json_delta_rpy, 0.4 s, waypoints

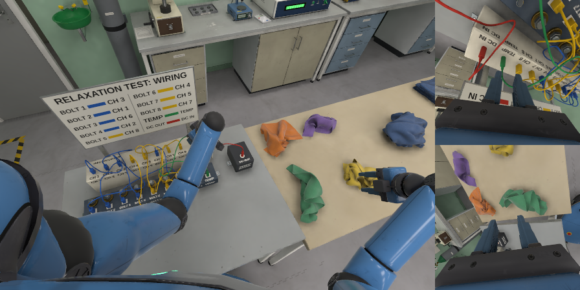R 527 -376 1125, 47 21 -86, -80 -31 -51, 40. L 612 258 1044, 24 48 -84, -86 50 5, 25. Base. Head 15 54. Camera 102 17 1755, 57 15 -81, 25 -97 0

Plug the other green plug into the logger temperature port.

{"right": {"position": {"x": -0.7, "y": 0.6, "z": 0.7}, "rotation": {"roll": -0.3, "pitch": 0.1, "yaw": -0.2}}, "left": {"position": {"x": -51.7, "y": 79.6, "z": 50.0}, "rotation": {"roll": -0.6, "pitch": 12.2, "yaw": -20.5}, "grip": 0.42}, "base": {"forward": 0.6, "left": -0.2, "turn_left": 0.0}}
